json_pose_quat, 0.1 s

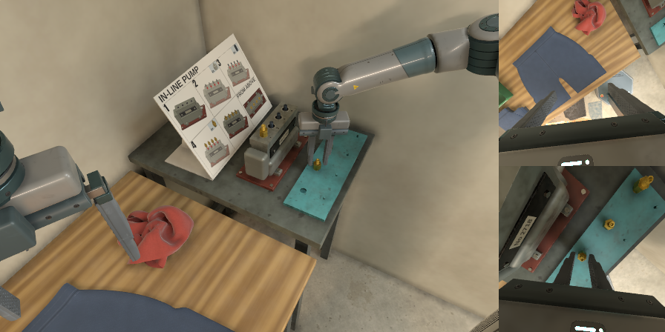R 660 -165 48, 0 0 -100, -51 -86 0, 33. L 411 437 394, 0 0 -100, 0 -100 0, 128. Base. Camera 150 325 752, 62 -31 -72, -50 -87 -5
{"right": {"position": [0.660, -0.165, 0.048], "rotation": [0.001, -0.964, 0.264, 0.002], "gripper": 0.033}, "left": {"position": [0.411, 0.437, 0.394], "rotation": [0.001, 1.000, 0.001, -0.001], "gripper": 0.128}, "base": [0.000, 0.000, 0.000]}

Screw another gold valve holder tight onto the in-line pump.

{"right": {"position": [0.660, -0.165, 0.036], "rotation": [0.001, -0.966, 0.259, 0.001]}}
